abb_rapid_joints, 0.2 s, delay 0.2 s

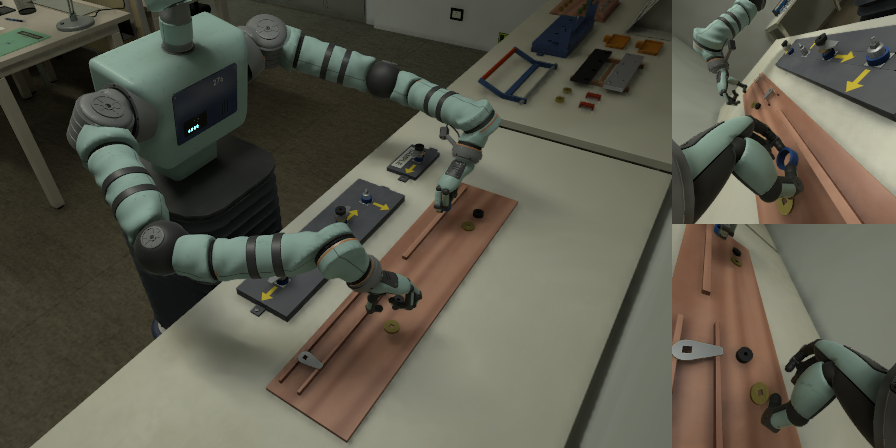R joints 73 38 -47 65 89 -67 11, 681 -127 47, 0 0 -100, 75 66 1, 22, tips 14 15 90, 14 63 91, 5 36 62. L joints 71 43 -42 55 129 -97 -43, 623 198 43, 0 0 -100, 0 100 0, 11, tips 14 -22 91, 14 -55 92, 5 -37 55. Torso joints 180. Base. Camera 991 -681 795, -47 60 -65, 81 58 -5
T_ROB_R: MoveAbsJ [72.7,38.4,-46.9,65.1,88.9,-67.4,10.6], vmax, fine, tool0;
T_ROB_R: g_MoveTo 22.3;
T_ROB_R: Set_thumb [13.7,15.1,90.4];
T_ROB_R: Set_index [13.7,63.4,91.2];
T_ROB_R: Set_middle [5.3,36.5,62.0];
T_ROB_L: MoveAbsJ [71.2,42.8,-41.8,54.8,128.6,-96.8,-43.2], vmax, fine, tool0;
T_ROB_L: g_MoveTo 11.3;
T_ROB_L: Set_thumb [14.3,-21.9,90.6];
T_ROB_L: Set_index [14.4,-55.0,92.2];
T_ROB_L: Set_middle [5.4,-36.5,55.3];
Set_torso [180.2];
Set_base [0.0,0.0,0.0];

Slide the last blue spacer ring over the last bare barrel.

T_ROB_R: MoveAbsJ [72.7,38.4,-46.9,65.0,88.9,-67.4,10.5], vmax, fine, tool0;
T_ROB_R: g_MoveTo 22.5;
T_ROB_R: Set_thumb [13.7,14.6,90.3];
T_ROB_R: Set_index [13.8,63.5,91.2];
T_ROB_R: Set_middle [5.3,36.5,62.1];
T_ROB_L: MoveAbsJ [69.4,46.5,-43.5,77.6,125.0,-90.9,-26.4], vmax, fine, tool0;
T_ROB_L: g_MoveTo 0.0;
T_ROB_L: Set_thumb [14.2,-26.6,88.4];
T_ROB_L: Set_index [15.9,-47.5,89.4];
T_ROB_L: Set_middle [5.4,-37.6,53.1];
Set_base [-0.1,0.1,0.0];
